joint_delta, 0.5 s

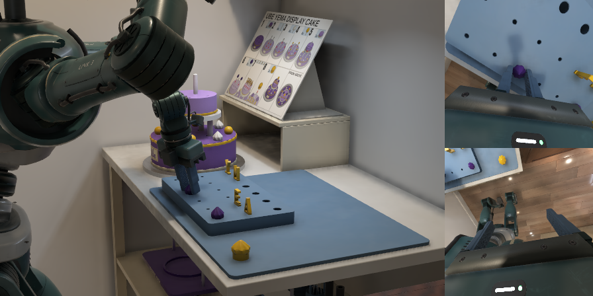R joints 128 69 -75 131 -43 116 -105, 231 -260 375, 0 0 -100, 0 -100 0, 110. L joints 86 32 -107 119 64 -82 114, 398 112 54, 24 11 -96, 39 -92 0, 26. Torso joints 402. Base. Camera -88 -1372 557, 35 90 -26, 93 -36 -1

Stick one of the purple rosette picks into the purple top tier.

R498502499505498496500500 L557532535525571468483475 T503
